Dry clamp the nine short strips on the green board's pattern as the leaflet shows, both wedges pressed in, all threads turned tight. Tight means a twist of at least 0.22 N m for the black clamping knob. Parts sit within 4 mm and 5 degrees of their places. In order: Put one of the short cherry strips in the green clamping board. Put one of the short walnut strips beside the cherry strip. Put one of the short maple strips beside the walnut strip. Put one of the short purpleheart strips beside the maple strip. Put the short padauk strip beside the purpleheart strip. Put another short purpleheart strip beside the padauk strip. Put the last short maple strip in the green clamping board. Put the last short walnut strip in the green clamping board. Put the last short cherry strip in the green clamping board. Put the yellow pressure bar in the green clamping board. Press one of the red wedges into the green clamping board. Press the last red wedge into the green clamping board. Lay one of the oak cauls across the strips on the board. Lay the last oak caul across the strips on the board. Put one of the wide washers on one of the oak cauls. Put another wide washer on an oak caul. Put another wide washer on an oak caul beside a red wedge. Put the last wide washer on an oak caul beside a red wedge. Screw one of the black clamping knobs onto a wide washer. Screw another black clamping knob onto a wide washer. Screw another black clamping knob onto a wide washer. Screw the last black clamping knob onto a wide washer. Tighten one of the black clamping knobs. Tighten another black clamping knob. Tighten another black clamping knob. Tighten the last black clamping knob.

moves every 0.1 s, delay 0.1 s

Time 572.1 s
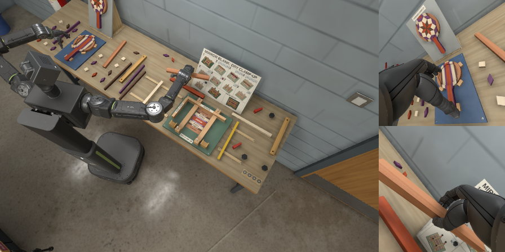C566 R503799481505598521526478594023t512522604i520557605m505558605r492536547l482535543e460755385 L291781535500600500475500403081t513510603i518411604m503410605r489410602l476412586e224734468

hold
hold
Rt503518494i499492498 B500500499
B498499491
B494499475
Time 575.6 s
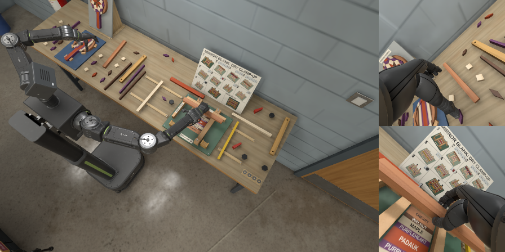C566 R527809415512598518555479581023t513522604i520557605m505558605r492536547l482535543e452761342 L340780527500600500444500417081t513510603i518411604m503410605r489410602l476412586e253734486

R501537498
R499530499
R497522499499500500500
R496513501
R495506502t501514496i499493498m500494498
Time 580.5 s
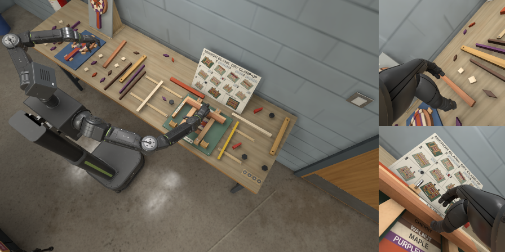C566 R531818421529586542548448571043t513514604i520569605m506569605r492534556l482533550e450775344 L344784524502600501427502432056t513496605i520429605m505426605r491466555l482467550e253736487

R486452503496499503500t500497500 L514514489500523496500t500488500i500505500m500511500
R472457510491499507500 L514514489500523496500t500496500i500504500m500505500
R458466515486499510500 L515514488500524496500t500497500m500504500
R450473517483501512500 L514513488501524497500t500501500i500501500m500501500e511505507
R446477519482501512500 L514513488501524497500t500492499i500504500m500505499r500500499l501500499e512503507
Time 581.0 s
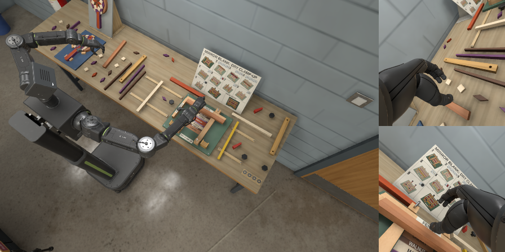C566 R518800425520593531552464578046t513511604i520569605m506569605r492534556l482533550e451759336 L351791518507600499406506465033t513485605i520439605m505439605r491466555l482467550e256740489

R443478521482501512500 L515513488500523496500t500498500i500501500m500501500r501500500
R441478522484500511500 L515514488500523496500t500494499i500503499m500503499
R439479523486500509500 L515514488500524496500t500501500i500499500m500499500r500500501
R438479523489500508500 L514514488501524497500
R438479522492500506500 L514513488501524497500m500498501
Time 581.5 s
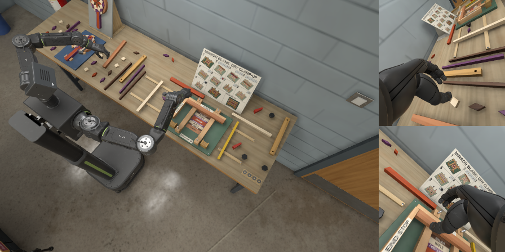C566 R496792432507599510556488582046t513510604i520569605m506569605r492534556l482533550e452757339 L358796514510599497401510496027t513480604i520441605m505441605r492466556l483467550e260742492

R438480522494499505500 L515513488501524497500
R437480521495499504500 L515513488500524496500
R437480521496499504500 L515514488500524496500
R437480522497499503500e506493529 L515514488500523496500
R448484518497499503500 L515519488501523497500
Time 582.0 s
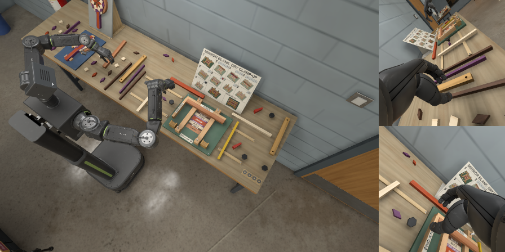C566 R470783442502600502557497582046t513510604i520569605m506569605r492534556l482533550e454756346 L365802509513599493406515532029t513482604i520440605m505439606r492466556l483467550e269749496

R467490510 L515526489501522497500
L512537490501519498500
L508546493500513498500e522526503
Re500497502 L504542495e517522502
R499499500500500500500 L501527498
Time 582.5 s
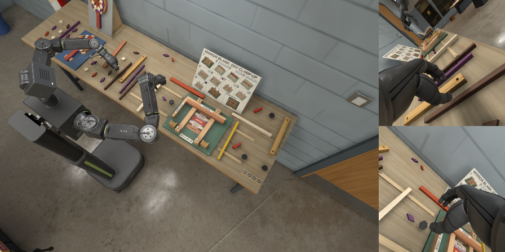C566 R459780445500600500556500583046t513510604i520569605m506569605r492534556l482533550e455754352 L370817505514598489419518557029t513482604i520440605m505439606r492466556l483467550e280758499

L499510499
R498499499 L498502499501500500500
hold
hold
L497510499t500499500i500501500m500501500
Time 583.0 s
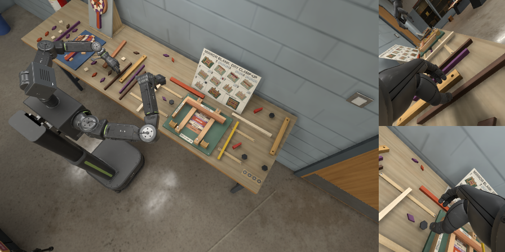C566 R459780445500600500556500583046t513510604i520569605m506569605r492534556l482533550e455753352 L370822505514598490420517557029t513482604i520440605m505439606r492466556l483467550e281761499

L496521498500501500500t500498500i500503500m500503500
L496527498t500495500i500505500m500506500
L497526499i500505500m500506500
L498521499t500496500i500505500m500505500
L499516499t500497500
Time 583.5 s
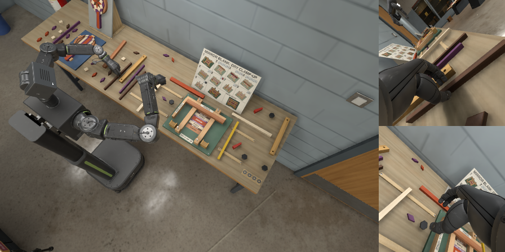C566 R459780445500600500556500583046t513510604i520569605m506569605r492534556l482533550e455753352 L369831505514598489421518558018t513477604i520446605m505446606r492466556l483467550e282766498

L499510499t500496499i500502499m500503499r500500499
Lt500492498i499504499m500505498r500500498l500500499
Lt500492498i499505499r500500497l500500498
Lt501493498m500504498l500500498
Lt501492498i500505499m500505499r500500498l500500498
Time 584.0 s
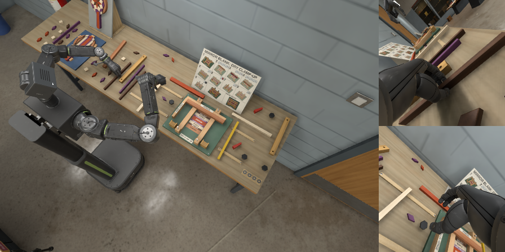C566 R459780445500600500556500583046t513510604i520569605m506569605r492534556l482533550e455753352 L369834504514598490421517558009t513471603i519450605m505450604r492466553l482467548e283768498

Lt501491497i500505498m500506498r500500498l500500498
Lt501489497i499506498r500500498
Lt501488496i499506498m499507497r500500498l500499498
Lt501487495i499507498r500499498
Lt501485495i499508498m499508497
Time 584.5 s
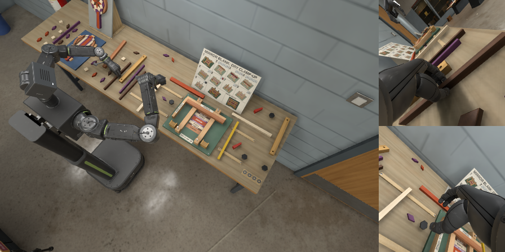C566 R459780445500600500556500583046t513510604i520569605m506569605r492534556l482533550e455753352 L369834504514598490421517558008t513471603i519450605m505451605r492467550l482466545e283768498

Lt502484494i499508497r500499498l500499499
Lt502483494i498509497m500509496
hold
hold
L498499499t502482493i499510496m499510495r500499499l500500499
hold
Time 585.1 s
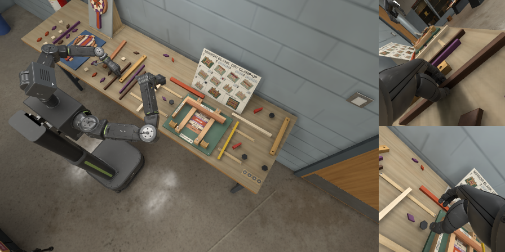C566 R459780445500600500556500583046t513510604i520569605m506569605r492534556l482533550e455753352 L369834504514598490421517558007t513470604i519451605m506451605r492465548l482465544e283768498

hold
hold
L501482499501499501500e500487502
L503465498501497502500e497475503
L510458496502492505500
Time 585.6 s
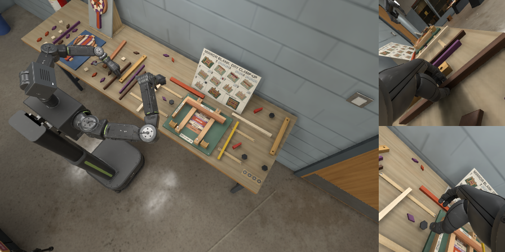C566 R459780445500600500556500583046t513510604i520569605m506569605r492534556l482533550e455753352 L369831504513599490420517558007t513471604i520451605m506451605r492465548l482465543e282767498

L515464493503487509500
L520475492504484511500
L522484492504482512500
L522489492505482512500
L522491492505481512500
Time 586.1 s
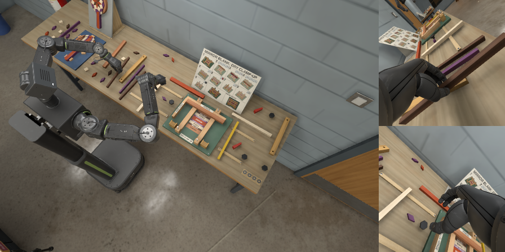C566 R459780445500600500556500583046t513510604i520569605m506569605r492534556l482533550e455753352 L376819502501600497408502540007t513471604i520451605m506451605r492465548l482465543e286753499

L522491492505481511500e537463495
L523491492504480509500e538465493
L523490492504479506500e535469491
L523490491504478504500e532477491
L523490491504478501500e528482491
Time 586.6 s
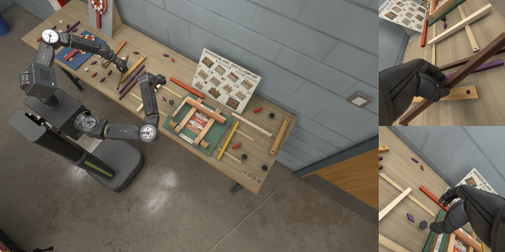C566 R459780445500600500556500583046t513510604i520569605m506569605r492534556l482533550e455753352 L386816499486599501402486511007t513471604i520451605m506451605r492465548l482465543e301738497

L523490491504478499500e525485491
L523490492504479495500e521489492
L522491491504479493500e516494494
L520491491504480490500e511503498
L519492492504480488500e507509501
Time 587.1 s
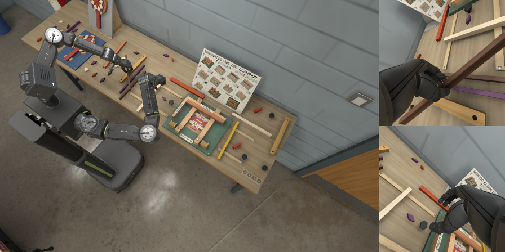C566 R459780445500600500556500583046t513510604i520569605m506569605r492534556l482533550e455753352 L397812496490599503403491479007t513471604i520451605m506451605r492465548l482465543e311731494

L519492492504481487500
L519492492504481487500
L519492492504481487500
L519491492504481487500
L519491492504481487500
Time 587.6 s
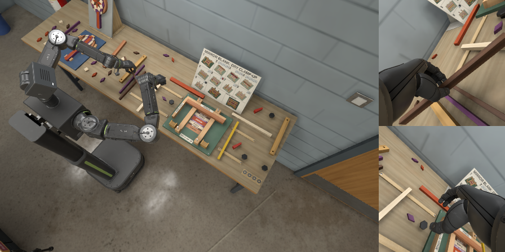C566 R459780445500600500556500583046t513510604i520569605m506569605r492534556l482533550e455753352 L406809492506599508413509452007t513471604i520451605m506451605r492465548l482465543e315735494

L518492492504482488500
L512494495503488491500
L506497497502494495500
hold
hold
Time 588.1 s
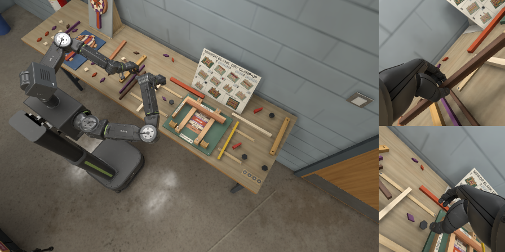C566 R459780445500600500556500583046t513510604i520569605m506569605r492534556l482533550e455753352 L413806490517597515426523437007t513471604i520451605m506451605r492465548l482465543e321740493

hold
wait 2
Lm499509497r499499499 B500499500
B499495501
B499490502
B498484503
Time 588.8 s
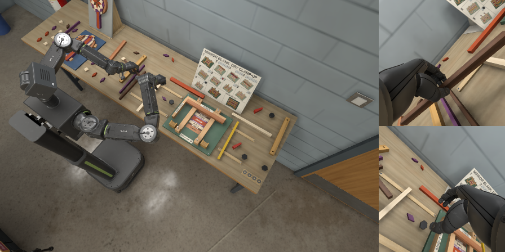C566 R460780445500600500556500583046t513510604i520569605m506569605r492534556l482533550e457753351 L413806490517597515426523437007t513471604i520451605m505451605r491464547l482465543e322740491

B497479504
B497473505
B496468506
B495464507
B495460508
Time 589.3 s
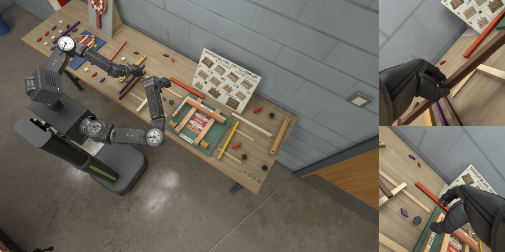C566 R468780439500600500555500584046t513510604i520569605m506569605r492534556l482533550e465753346 L420806483517597515427523436007t513471604i520451605m505451605r491464547l481465543e329740484

B495455509
B494451510
B494447510
B494444511
B493441511
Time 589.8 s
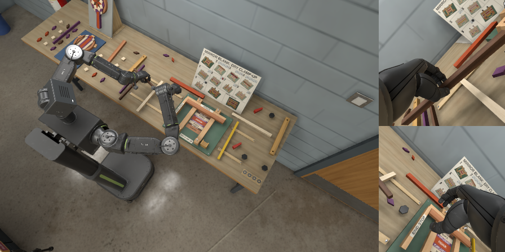C566 R484780428500600500552500585046t513510604i520569605m506569605r492534556l482533550e485753334 L436806470516597516429523433007t513471604i520451605m505451605r491464547l481465543e344740468

B492439512
B492437512
B493435513
B493434513
B492433513
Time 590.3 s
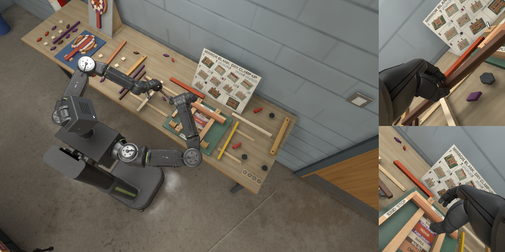C566 R510780411500600500548500588046t513510604i520569605m506569605r492534556l482533550e518753317 L459806452516597517432523430007t513471604i520451605m505451605r491464547l481465543e370740442

Li499509497m500509495 B492433513
B492433513
B492433513
B492434513
B492436512
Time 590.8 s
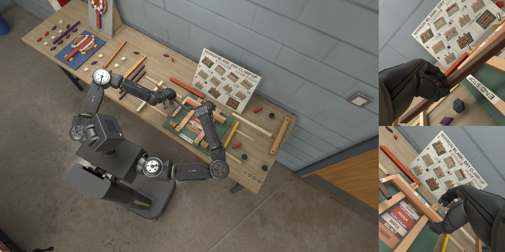C566 R536780397500600500543500590046t513510604i520569605m506569605r492534556l482533550e549753303 L483806435515597517436523427007t513471604i521451605m506451605r491464547l481465543e395740421

B493438512
R498499500 B493441512
B493444511
B494447510
B494450510
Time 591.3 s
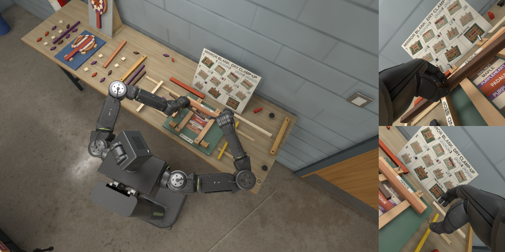C566 R558780386500600500540500592046t513510604i520569605m506569605r492534556l482533550e571753294 L503806422514597518439523424007t513471604i521451605m506451605r491464547l481465543e413740407

B494454509
Lt503481492m498510495 B495458508
B496462507
B496467506
B496473506
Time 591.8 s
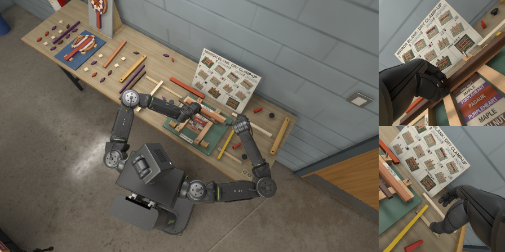C566 R577780377500600500536500593046t513510604i520569605m506569605r492534556l482533550e595753285 L522806411513597518441523422007t514471604i521451605m505452605r491464547l481465543e432740392

B497478505
B498483503
B499488502
B499494501
hold
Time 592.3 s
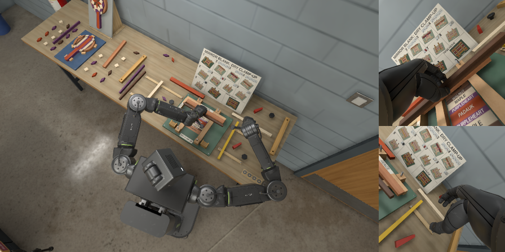C566 R584780374500600500535500594046t513510604i520569605m506569605r492534556l482533550e602753283 L528806407513597519442523421007t514471604i521451605m505452605r491464547l481465543e438740388

hold
hold
hold
hold
hold
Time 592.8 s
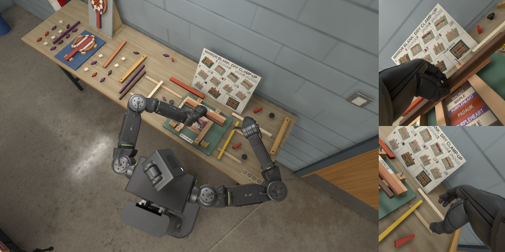C566 R584780374500600500535500594046t513510604i520569605m506569605r492534556l482533550e602753283 L528806407513597519443523421007t514471604i521451605m505452605r491464547l481465543e439740387

hold
hold
L494514505497500502500
L491529510495501505500
L491539510495501505500
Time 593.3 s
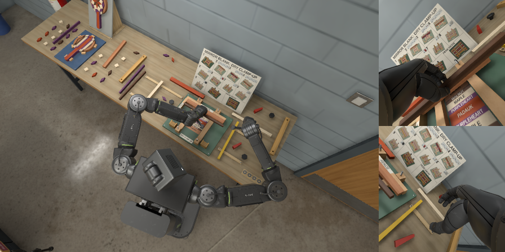C566 R584780374500600500535500594046t513510604i520569605m506569605r492534556l482533550e602753283 L528807407513598518442522421007t514471604i521451605m505452605r491464547l481465543e439740388

L493538507497501503500e504521502
L495531502e505517501
L496523500t501481493i497510496m500509496
L496515501
L496508501t501486495i498507497m500507497
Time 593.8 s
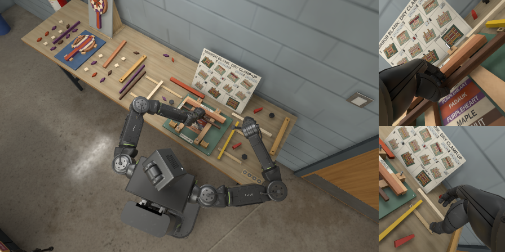C566 R584780374500600500535500594046t513510604i520569605m506569605r492534556l482533550e602753283 L525822410508599513441515421007t514471604i520451605m505452605r491464547l481465543e440748388

Lt501495498i500503499m500502499
Lt501500500i501499500m500499500
L498500500t500501500i501499500m500499500
Lt500502500i501498500m499498500
Lt500502500i500498500m499498500
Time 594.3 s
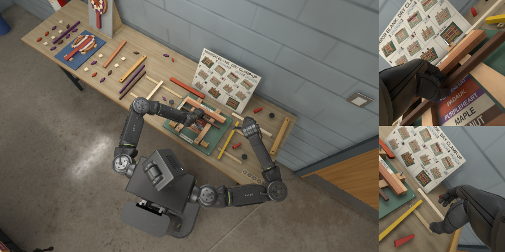C566 R584780374500600500535500594046t513510604i520569605m506569605r492534556l482533550e602753283 L525824411508599513441515421010t514473604i520449605m505450605r491464547l481465543e439750389

Lt500503500i500497500m500497500
Li500497500m500497500r500501501l500500501
Lt499502500m501497500l500500502
Lr500502505l501502504
L499499499501500499500t499503500i500497500m501497500r500501503l500501503
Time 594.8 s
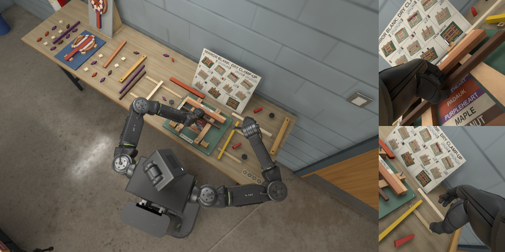C566 R584780374500600500535500594046t513510604i520569605m506569605r492534556l482533550e602753283 L525825411508599513441515421017t514476604i520446605m505446605r491465548l481465544e439750389

L499498499505499496500t500506500i500494500m500494500r500501506l501502503
L498497499511498492500t500503500i500497500m500497500l501501502
L498496498515498489500t500506500i500494500m500493500l501501502
L498495499517498487500t500507500i500493500m500493500
L498496499517498486500r500500501l500500501e494522500
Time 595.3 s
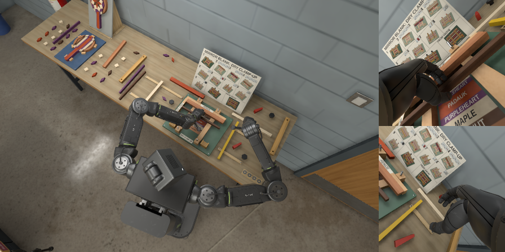C566 R584780374500600500535500594046t513510604i520569605m506569605r492534556l482533550e602753283 L525824411517595525444530423031t513482604i520439605m505439605r491466555l482468549e436755389

L499496500517499487500e495519500
L503497506512499490500e502514499
L508498513
L512498519
L513500519
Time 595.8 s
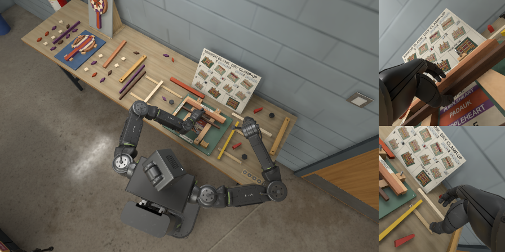C566 R584780374500600500535500594046t513510604i520569605m506569605r492534556l482533550e602753283 L526822414529586542451551429040t513487604i520434605m505434605r491466555l482468550e436760389

L510499516
L506499512501500500500
L503499506
hold
hold
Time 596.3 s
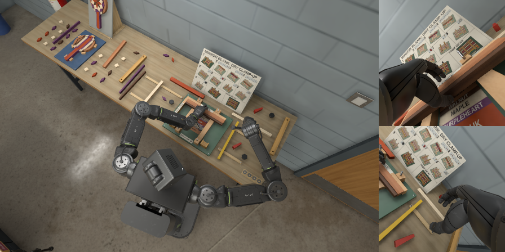C566 R584780374500600500535500594046t513510604i520569605m506569605r492534556l482533550e602753283 L531822420529586542451551429040t513487604i520434605m505434605r491466555l482468550e440761388

hold
R511511510502503499500t500502500i499499500 L496498495
R522523521504506498500t500507500i499496500m500497500r500500499l501500499 L493495491
R530532530505508497500t500502500i500498500m500498500r499500500l501500500 L492484489e492487502
R532534532506508497500t500505500i500497500m500497500 L492471491e492477503
